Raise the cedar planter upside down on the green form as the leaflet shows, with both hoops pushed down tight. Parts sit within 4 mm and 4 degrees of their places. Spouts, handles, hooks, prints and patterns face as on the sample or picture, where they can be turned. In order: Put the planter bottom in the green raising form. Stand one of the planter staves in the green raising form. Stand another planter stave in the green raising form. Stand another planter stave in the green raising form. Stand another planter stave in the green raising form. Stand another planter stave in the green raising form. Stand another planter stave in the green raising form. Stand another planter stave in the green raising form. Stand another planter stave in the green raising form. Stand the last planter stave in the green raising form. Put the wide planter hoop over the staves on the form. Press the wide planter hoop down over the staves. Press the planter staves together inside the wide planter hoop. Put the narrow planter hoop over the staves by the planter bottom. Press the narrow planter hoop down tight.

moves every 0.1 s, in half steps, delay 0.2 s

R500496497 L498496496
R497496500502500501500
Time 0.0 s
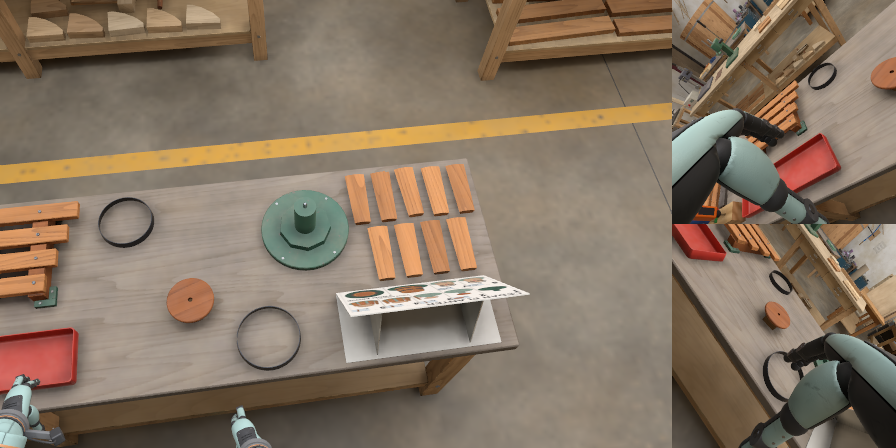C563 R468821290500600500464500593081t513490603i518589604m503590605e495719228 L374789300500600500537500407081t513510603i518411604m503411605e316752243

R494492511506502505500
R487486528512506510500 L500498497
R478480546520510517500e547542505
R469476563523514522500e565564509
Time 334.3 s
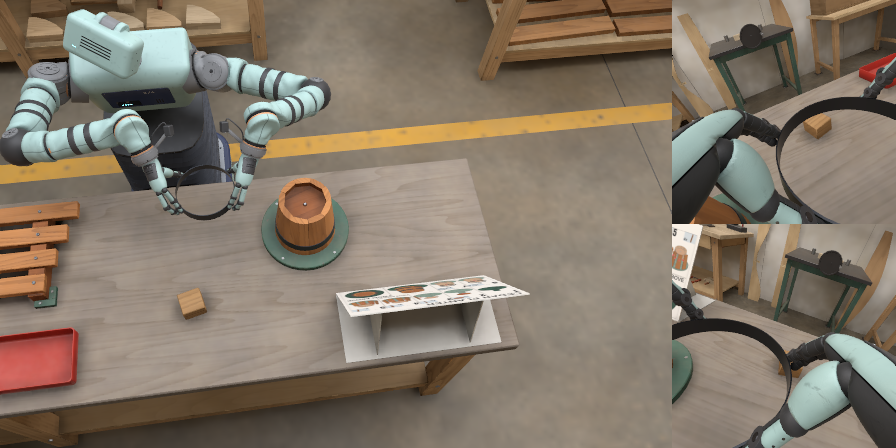C563 R417831439549587504505502400081t513487602i518589604m504589605e321810459 L448831442451587494486499599081t511514601i517412604m504410605e500831522

Rt511516504 Lt501492502i504513503 B500501500
Rt510517504 Lt506493502 B500508500
B500519500
Rt510517504i503491503 B500532499
Rt510517504 Lt505494502i504515503 B501543499
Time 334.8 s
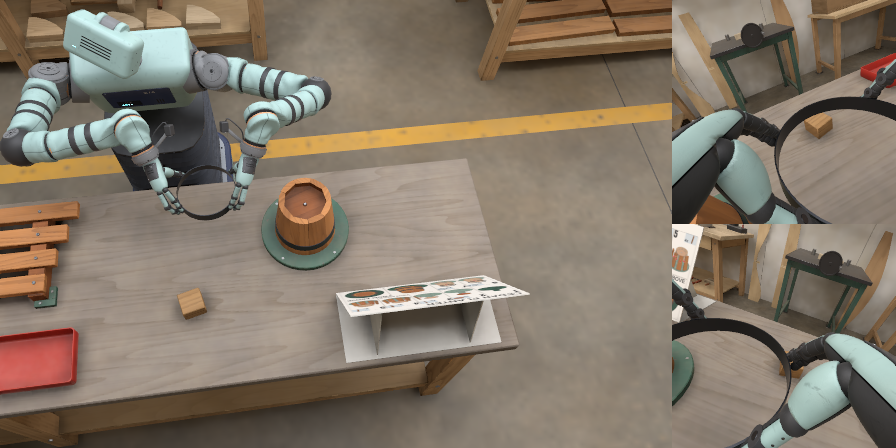C563 R419831439550587504505502400081t513488603i518589604m504589605e325810460 L450830442451587494485498599081t510512601i517410604m504411605e504831522

Rt510518504 Lt503494501i504516503 B501552500
Lt507494502 B501558500
Lt507494502i505515504 B500562500
Lt506494502 B500562500
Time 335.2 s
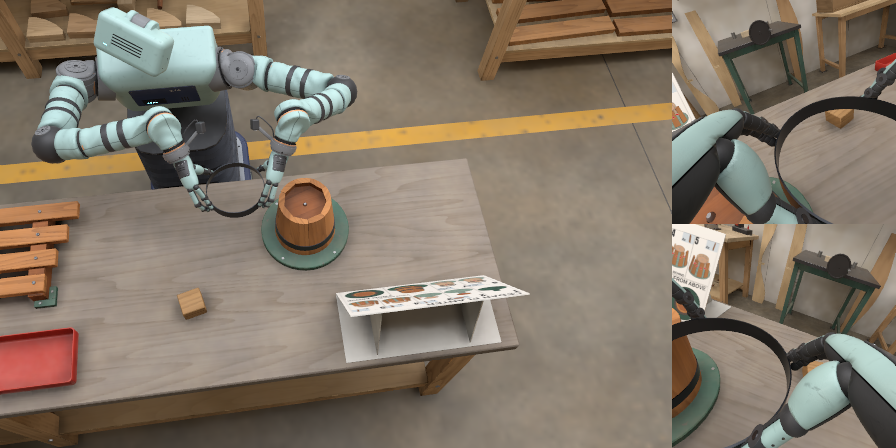C563 R442831442549587504504502400081t513488603i518589604m504589605e347810463 L474831445451587494485498599081t510512601i517411604m504410605e526831525

Rt510519504 Lt505494502 B501559499
Lt507494502 B501554499
Lt505494502 B500546500
Rt510519504i502490503 Lt503493502i505515503 B500536500
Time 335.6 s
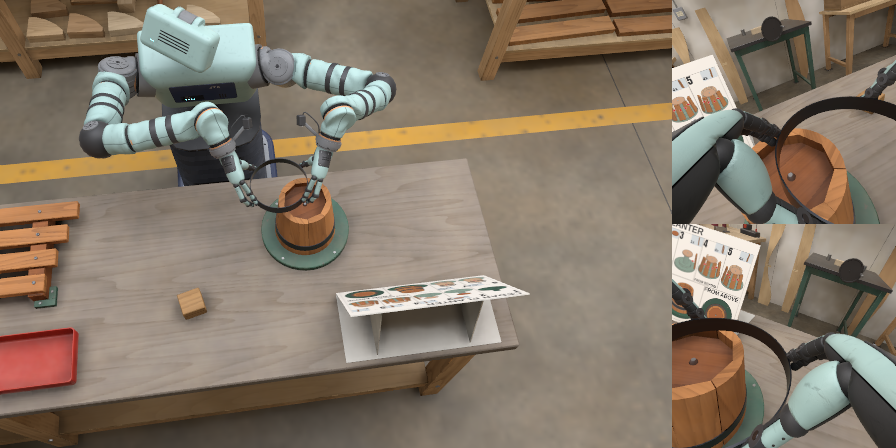C563 R469831446549587504504502400081t513488603i518589604m504589605e372810466 L500831449450587494485498599081t510513601i517411604m504410605e552831528

Rt510520504 Lt507494502 B501525500
Lt507494502 B500512500
Lt506494502
hold
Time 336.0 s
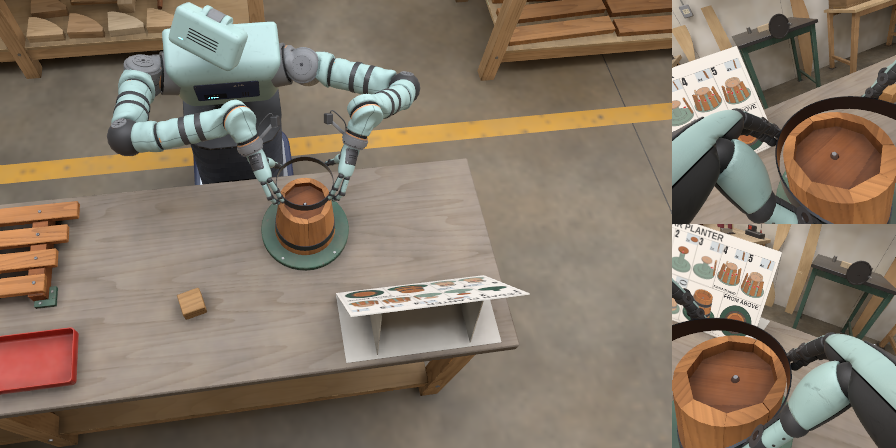C563 R480831447549587504504502400081t512489603i518590604m504589605e383810468 L512831450450587494485498599081t511513601i518411604m504410605e563831529

Rt511520504i502489503 Lt504494502
Lt502494501
Lt506494501
Li504515503
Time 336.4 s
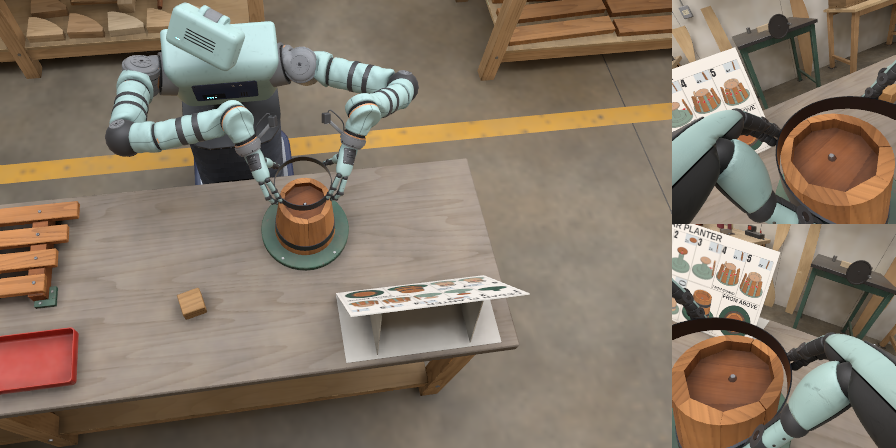C563 R479831447549587504504502400081t512489603i518590604m504589605e384810468 L510830450451587494485498599081t510512601i518411604m504411605e563831530

Rt512520504i503488504 Lt505495501
Rt512520504
Lt502496501
Ri502487504 Lt506496501
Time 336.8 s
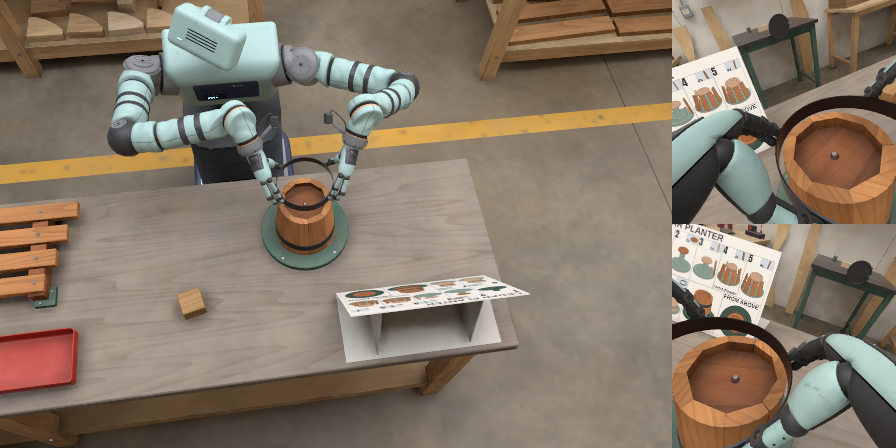C563 R479831447549587504504502400081t512490603i518591604m504589605e384810468 L511830450451587494485498599081t510510601i518410603m504410605e563831530

Ri502486504
Li503516504
hold
Lt505496502
Rt513520504 Lt503495501
Ri502486504 Lt506496501
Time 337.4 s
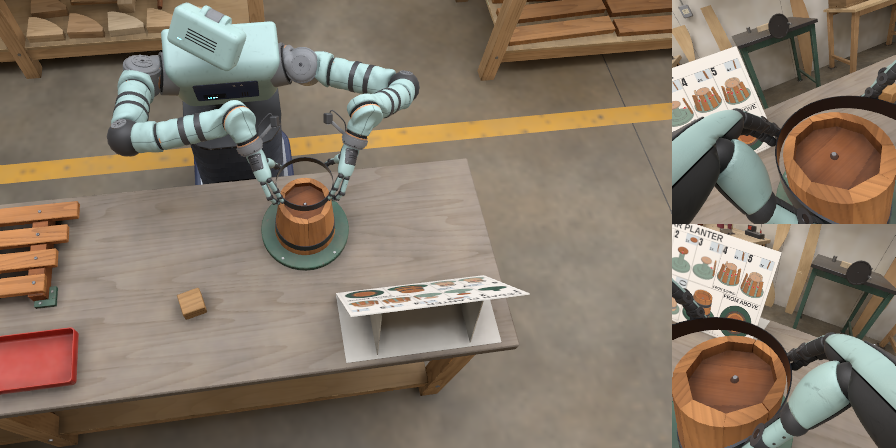C563 R479831447549587504504502400081t512489603i518590604m504589605e384810468 L511831450451587494485498599081t510511601i518411604m504411605e563831530

hold
Lt503495501
Lt507495501
Lt506495501
hold
Lt505496501
Lt503496501
Lt507496501
Lt505496501
Lt503496501
Rt512521504 Lt507496501
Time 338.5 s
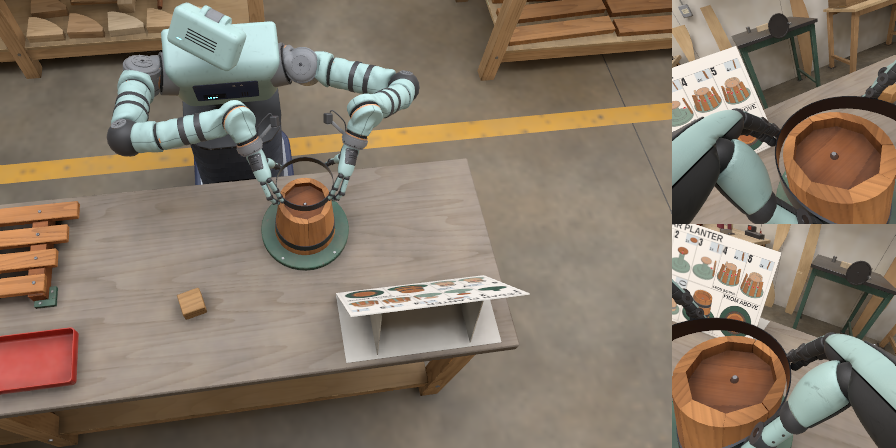C563 R479831447549587503504502400081t513489603i518589604m504589605e384810468 L511831450451587494485498599081t510510601i518410604m504410605e563831530

Lt507496501
Lt505496501
Lt506496501
Lt508496501
Lt507496501
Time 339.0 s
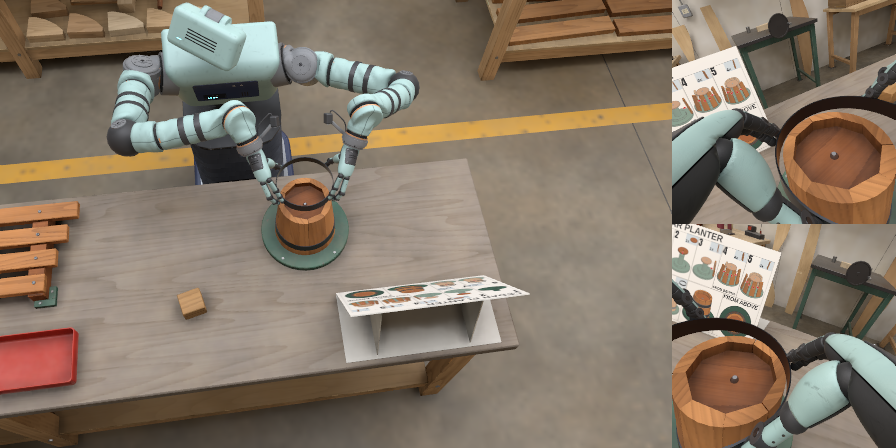C563 R479831447549587503504502400081t513489603i518589604m504589605e384810468 L511831450451587494485498599081t510510602i518410604m504411605e563831530

hold
Ri503487503 Li504516503
Lt507495501
Rt512521503
hold
Li505516504
hold
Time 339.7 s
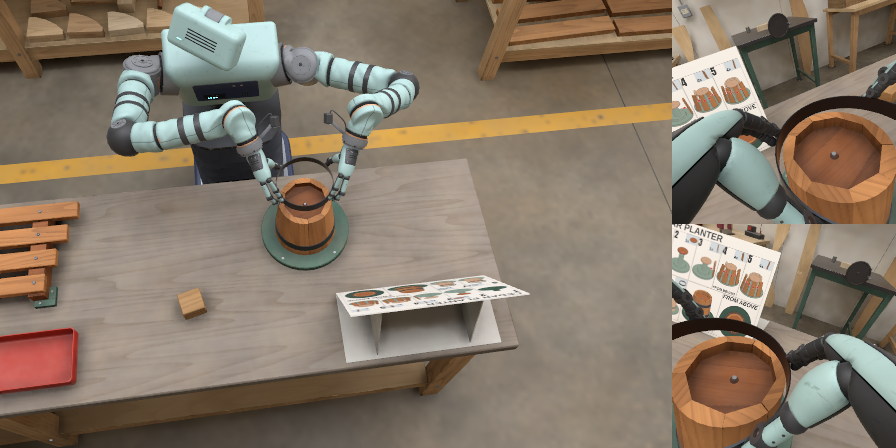C563 R479831447549587503504502400081t513489603i518588604m504589605e384810468 L511831450451587495486498599081t510510602i518411604m504411605e563831530

Ri503489503
Rt513521504
hold
Ri503489502
Ri503490502 Lt507495502
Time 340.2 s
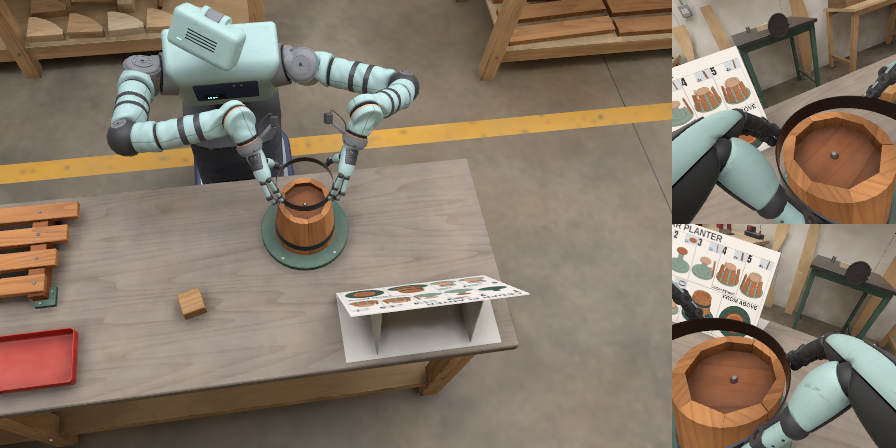C563 R479831447549587503504502400081t513489603i518588604m504589605e384810468 L511831450451587495486498599081t511510602i518410604m504411605e563831530

Ri503491502
Ri503491502
Ri503492502 Lt507494501
R504498501i503493502 L487498503i504515503
R506504487 L489504488
R507512472503502500500i504494502 L490514471500502503500
R508526468502502501500i504494501 L490528466t506495501
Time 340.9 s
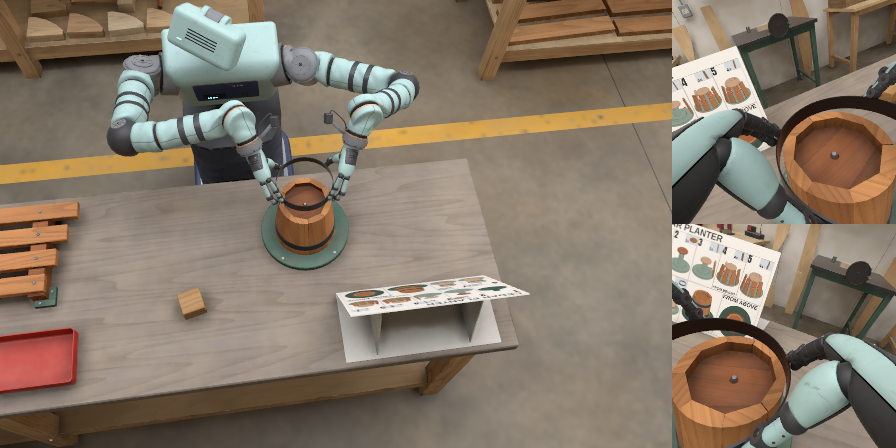C563 R479831446549587503504502400081t512489603i518588604m504589605e384811467 L511831450451587494486498599081t511510602i518410604m504410605e563832528

R507538472502500501500i503494501 L489540473
R507538485i503494501 L486540486499502502500
R508534499t514519503i503494501 L483534499
R512520507i503495501 L481520505t507495501
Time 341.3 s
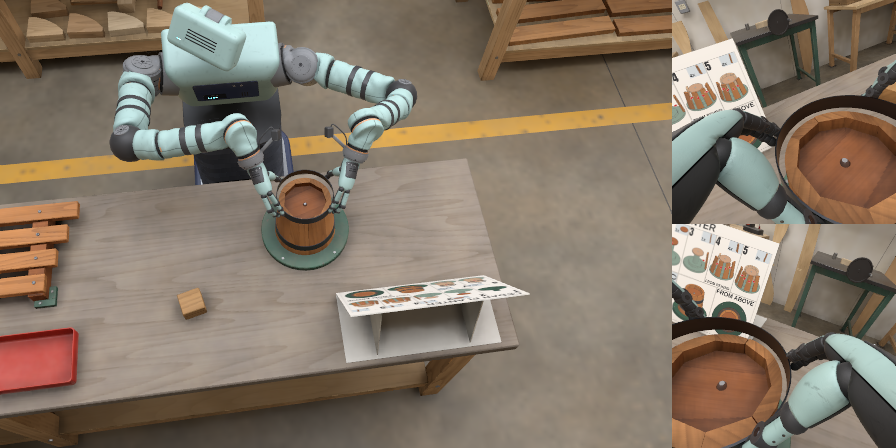C563 R480838439548588504504503400081t512490604i518590604m504589605e384817466 L511838442450586495485497599081t510509602i518410603m504410605e562837525

R514506509 L478506505
Ri505494501
Rt518518503i506494502 Lt510496501
R510498503i506494502 Lt511496502i507518505
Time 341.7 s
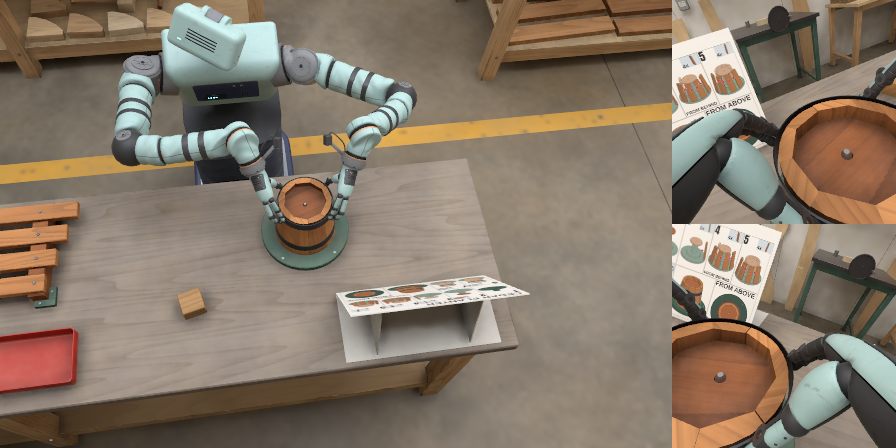C563 R480842440548588504504502400081t509491603i516591603m504589605e385818465 L511842442450586494485497599081t507509602i516409603m504410605e562838525

Rt519517503
Rt520517503i507494502 Lt512496502
Rt521517503 L481496505t512496501i508518504
Rt522517503 Li508518504
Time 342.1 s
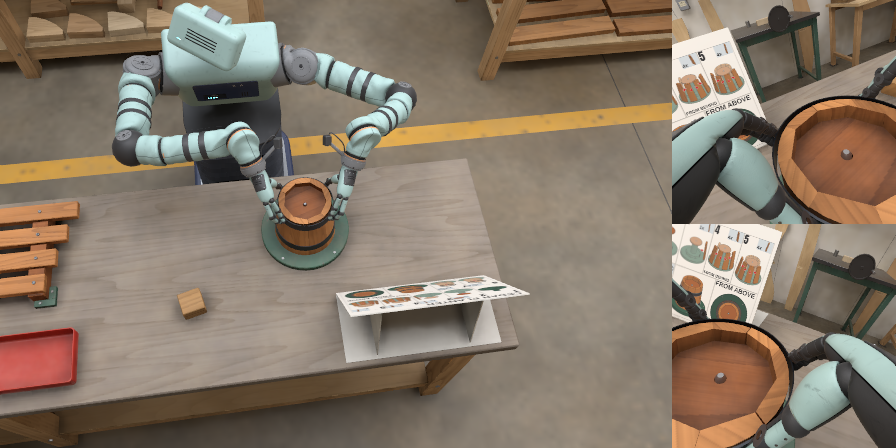C563 R480842439548588504504502400081t509490603i516591603m504589605e385818465 L511842442450587494484497599081t507510602i516409603m504410605e562838525

Ri508494502
Rt523517503 Lt513497501i508518504
Rt523517502 Li509519504
Rt523517502
Rt523517502
R509502508t523517502 L478500505
R509506508501500496500t523517502i508494502 L478504505i509519504
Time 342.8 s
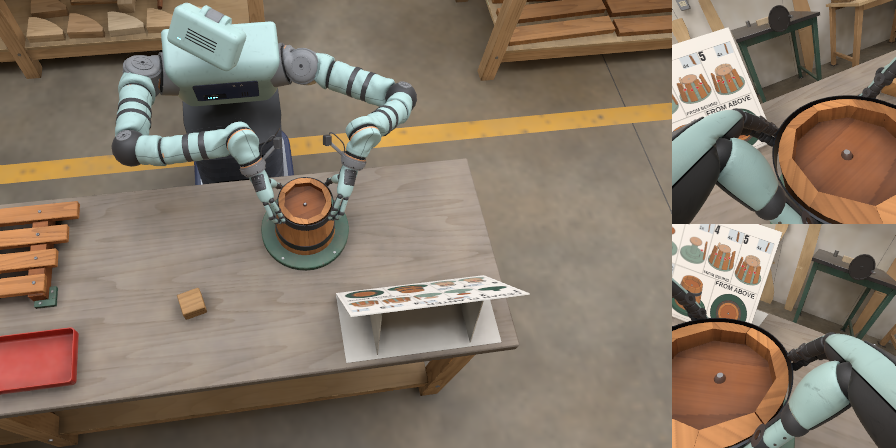C563 R480842439548588504504502400081t511490603i517591603m504589605e385818465 L511842442450587494484497599081t507509602i516408603m504410605e562838525

R509506508t524517502 L478504505498506499500t514497501
R509506508501500496500 L478504505
R509508508 L478504505500504500500i510519504
R511508506504500498500t524517502 L478506505
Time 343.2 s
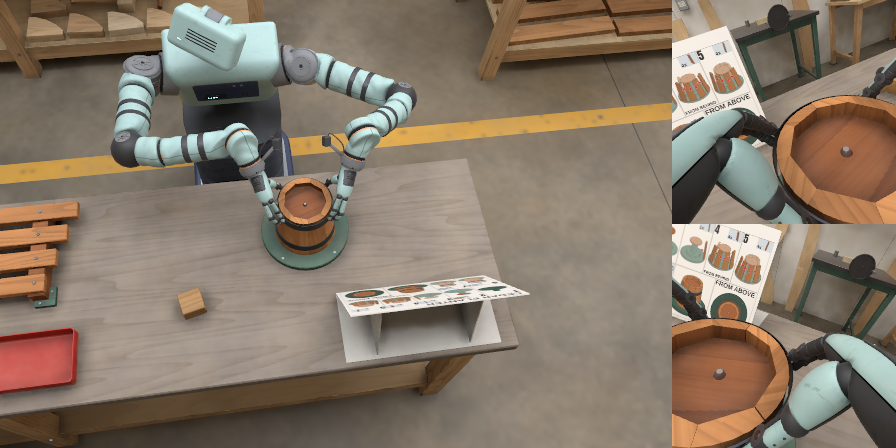C563 R480844439549587503504502400081t512490603i518591603m504589605e384820465 L510844442451587495485498599081t507509602i517408603m504411605e562838525

R511506506i507494502 L478506505
R512508507504500498500i507494502 L479508503502506501500t514497501
R513510506i507494502 L479512503i509519505
R515512504 L479514503500504503500t514497501i508520505
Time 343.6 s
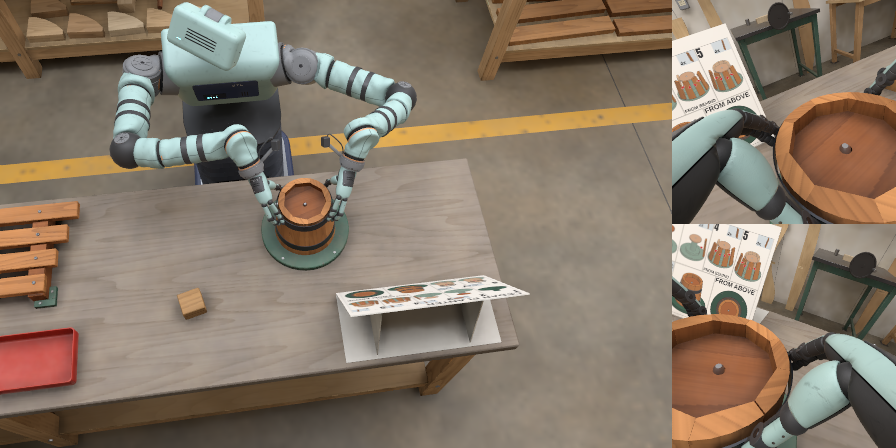C563 R479845440549587504504503400081t513490603i518592603m504589605e383821465 L510844443452588496485497599081t508509602i519408602m504411605e562838525

R515514504 L479514501
R515514504i506494502 L479516501
R515512504 L479516501i506521505
Ri505493502
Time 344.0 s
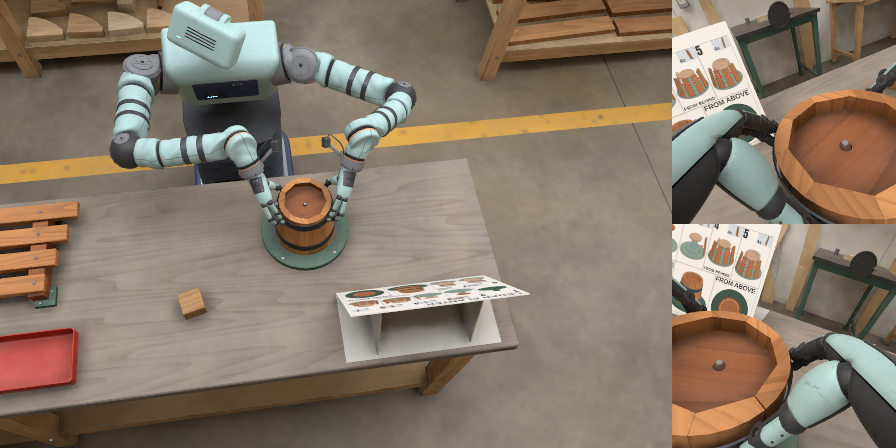C563 R479846440550587504504503400081t514489603i519592603m504589605e383822464 L511846443451587495484497599081t508510602i520406602m504410605e563839526

Rt520518502 L476508501t515497501i505521505
Ri504493502
Rt519518502 Li504520505
Li504520505
Rt518518502i504492502 L476506504
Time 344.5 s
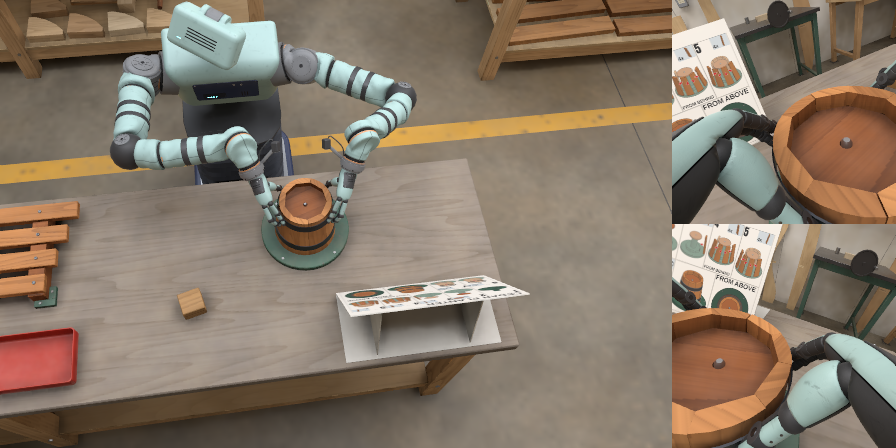C563 R480847440550587505504503400081t515489603i519592603m504589605e383822464 L511847442451587495484497599081t508511602i520407602m504411605e563839526

Lt516496501
Rt518519502i503492502
R512506505t517519502i503492502
Ri503492502 Li504520505
Rt517519503i503492502
Ri503492502
R512506505503502500500t517519503i503491502
Rt517519503i503491502 Lt517496501
Ri503491502
